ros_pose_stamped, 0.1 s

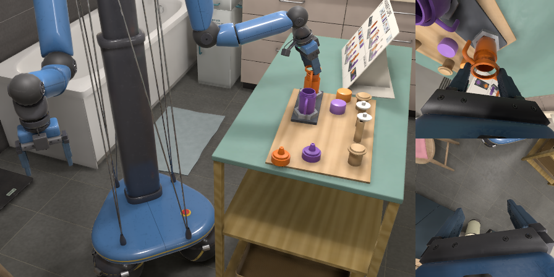R 481 -332 181, 0 0 -100, 0 100 0, 94. L 210 646 143, 1 39 -92, -100 3 1, 59. Base. Camera 1465 -259 886, -76 29 -58, 37 93 -2
right_pose: {position: {x: 0.4806, y: -0.3323, z: 0.1810}, orientation: {x: 0.000, y: -1.000, z: 0.000, w: 0.000}}
right_gripper: {position: 0.0940}
left_pose: {position: {x: 0.2100, y: 0.6465, z: 0.1434}, orientation: {x: -0.681, y: 0.704, z: 0.141, w: 0.141}}
left_gripper: {position: 0.0588}
base: {forward: 0.0000, left: 0.0000, turn_left: 0.000}

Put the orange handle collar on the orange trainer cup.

right_pose: {position: {x: 0.4806, y: -0.3323, z: 0.1811}, orientation: {x: 0.000, y: -1.000, z: 0.000, w: 0.000}}
left_pose: {position: {x: 0.2102, y: 0.6475, z: 0.1401}, orientation: {x: -0.681, y: 0.704, z: 0.141, w: 0.141}}
left_gripper: {position: 0.0549}
base: {forward: -0.0001, left: 0.0001, turn_left: 0.000}
